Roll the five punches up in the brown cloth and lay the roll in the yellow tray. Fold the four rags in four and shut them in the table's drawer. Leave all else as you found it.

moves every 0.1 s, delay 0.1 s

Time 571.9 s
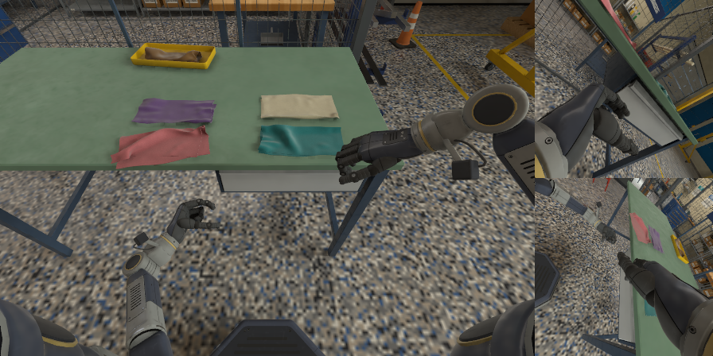C552 R553601329498600501406498534000t564596580i523580605m505584611r487578606l469568591e621581266 L458652339597500524524500403050t509511623i520447622m504446622r490460566l478461560e452632238 E500552

L496495488500516500500
L496496489501516500500
L496495489501515500500
L496495489500515500500
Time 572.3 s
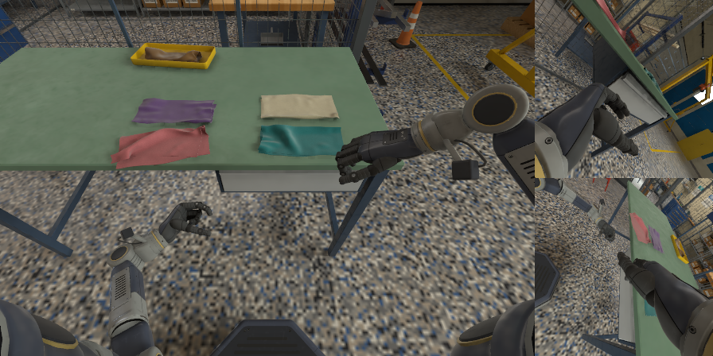C552 R553601329498600501406498534000t564596580i523580605m505584611r487578606l469568591e621581266 L457651334600501504504500400050t509511623i520447622m504446622r490460566l478461560e442632243 E500552

L496496489500515500500
L497496490500514500500
L498496491500512500500
L498497492500509500500
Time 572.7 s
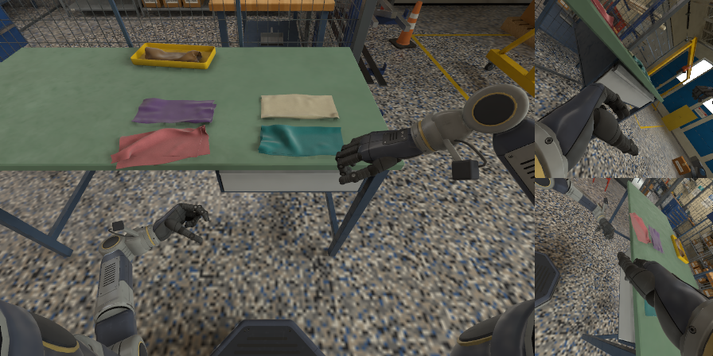C552 R553601329498600501406498534000t564596580i523580605m505584611r487578606l469568591e621581266 L456649329598500483483500402050t509511623i520447622m504446622r490460566l478461560e433630247 E500552

L498498494500507500500
L499498497500504500500
hold
L500500499
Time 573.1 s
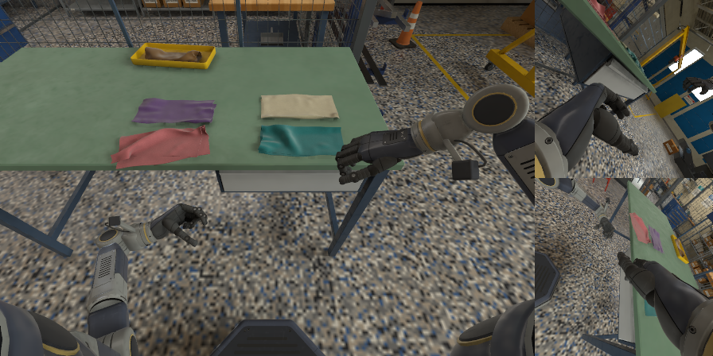C552 R553601329498600501406498534000t564596580i523580605m505584611r487578606l469568591e621581266 L455648327597500474474500403050t509511623i520447622m504446622r490460566l478461560e431630249 E500552

hold
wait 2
Lt505497501i499495502m500499500
Lt535478503i500475504m500485506r500501507l500500501
Lt560450492i503443497m499453509r498492534l500501513
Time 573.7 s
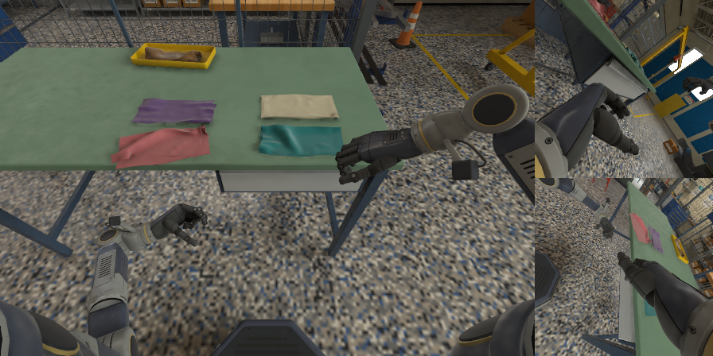C552 R553601329498600501406498534000t564596580i523580605m505584611r487578606l469568591e621581266 L455649327597500474474500403050t519506625i519439625m504442623r490460567l478461560e431630249 E500552

Lt558424471i506429483m500425496r495450553l492478540
Lt523414454i507440474m500421476r492406531l484434536
Lt491432459i504468480r494406496l481419510
Lt481461475i502488490m501478482l486442488
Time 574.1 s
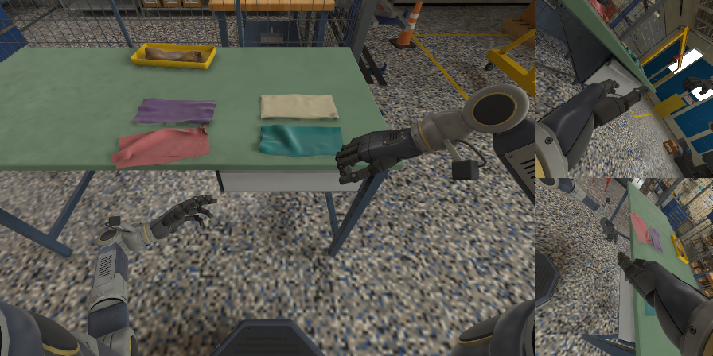C552 R553601329498600501406498534000t564596580i523580605m505584611r487578606l469568591e621581266 L455649327597500474474500403039t573412583i526364604m504353610r483375614l463404603e431630249 E500552

Lt488487492i501498499m501497496l495478487
Lt494502506i501506506m500524516r501505504l498497498
Lt491511514i502513511m500580516r503548522l502520512
L500499499t483517517i502524517m501605477r506594501l513564508
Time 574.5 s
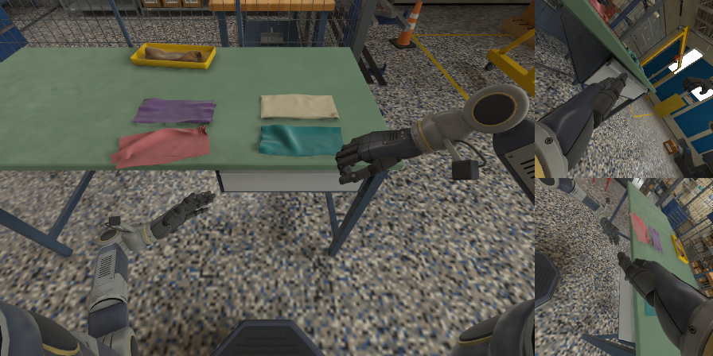C552 R553601329498600501406498534000t564596580i523580605m505584611r487578606l469568591e621581266 L455649327597500474474500403014t557403582i527367608m504381624r483372611l459386594e431630249 E500552

Lt478517512i502521513m501579441r507592454l519579474
Lt482512506m501531445r506555442l515556455
Li500507503
Lt496503500m500500493r500500490l503500482
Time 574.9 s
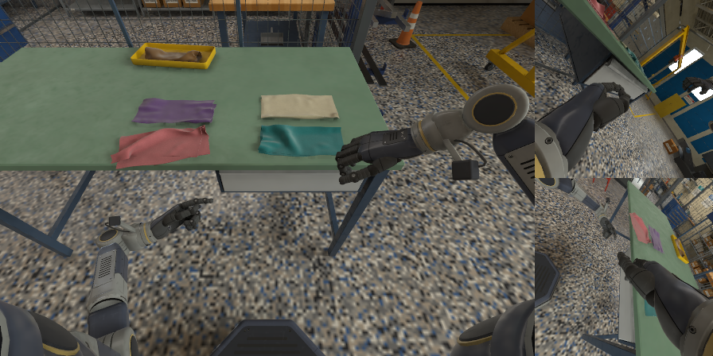C552 R553601329498600501406498534000t564596580i523580605m505584611r487578606l469568591e621581266 L455648327597500474474500403000t534420595i529389621m505460566r491464564l478464560e431630249 E500552

Lt499502500r500499494l501498493
Ll500499496 B504502500
B514509500
B527518500
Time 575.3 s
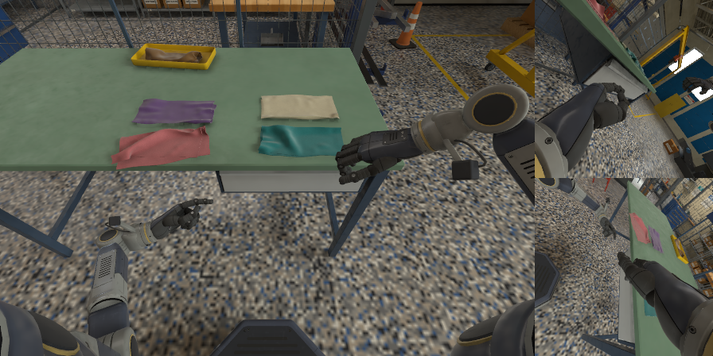C551 R553601330498600502406497534000t564596580i523580605m505584611r487578606l469568591e621581266 L455648328597501474474500403000t533422594i529390621m505460564r491463559l478463554e431630249 E500552

B536523501
B538524501
B532521500
B521514500
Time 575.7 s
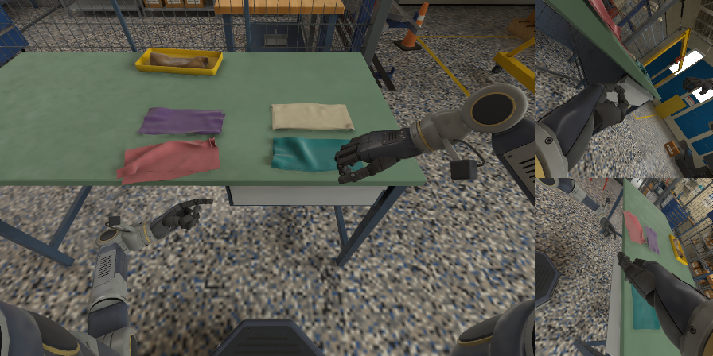C552 R553601328498600500406499534000t564596580i523580605m505584611r487578606l469568591e623581263 L456649326597500474474499403000t533422594i529390621m505460564r491463559l478463554e433629246 E500552

hold
hold
hold
hold
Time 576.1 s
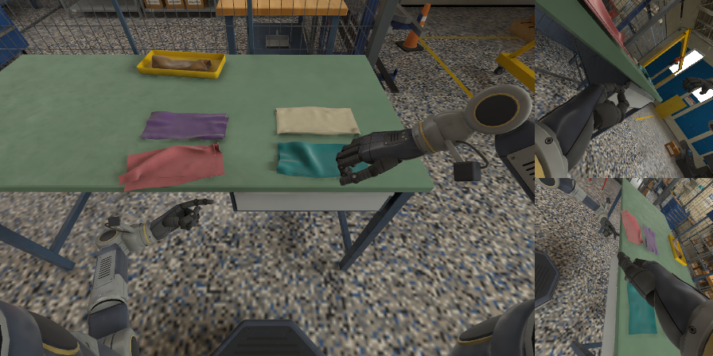C552 R553601329498600501406498534000t564596580i523580605m505584611r487578606l469568591e621581266 L455648327597501474474500403000t533422594i529390621m505460564r491463559l478463554e431630249 E500552

hold
hold
hold
hold
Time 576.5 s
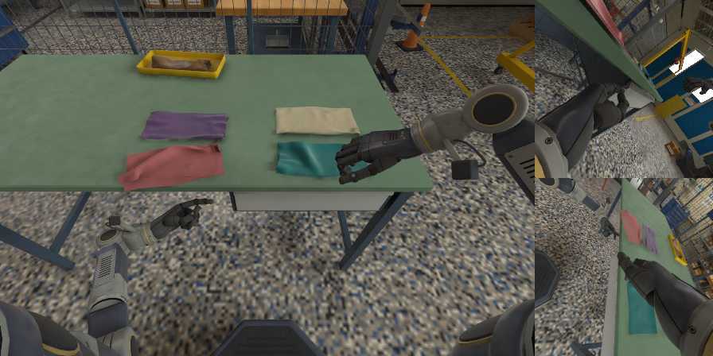C552 R553601329498600501406498534000t564596580i523580605m505584611r487578606l469568591e621581265 L455649327597500474474500403000t533422594i529390621m505460564r491463559l478463554e431630248 E500552

hold
hold
L502500502500501500500
L504500504500502500500
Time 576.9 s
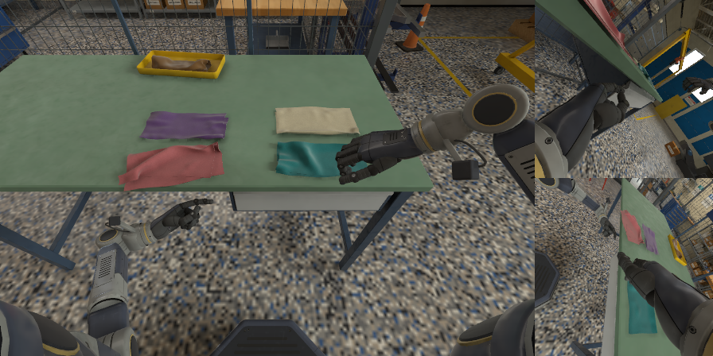C552 R553601329498600501406498534000t564596580i523580605m505584611r487578606l469568591e621581266 L456649327596500473473500404000t533422594i529390621m505460564r491463559l478463554e431630249 E500552

L506500506500503500500
L507500508500503500500
L508500508500503500500
L508499508501503500500
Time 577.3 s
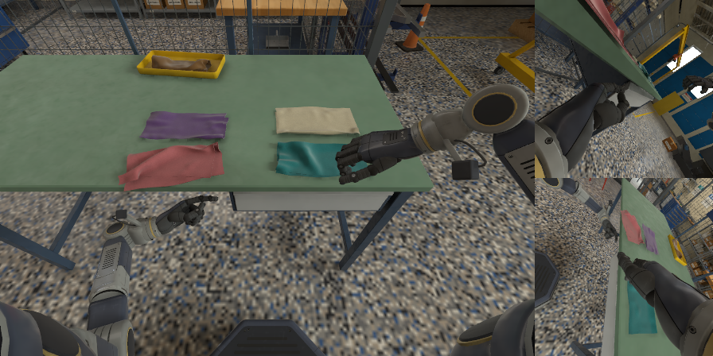C552 R553601329498600501406498534000t564596580i523580605m505584611r487578606l469568591e621581266 L458649330595500469469500405000t533422594i529390621m505460564r491463559l478463554e428628253 E500552

L509500508500502500500
L509500508500502500500
L509500506
L508499506
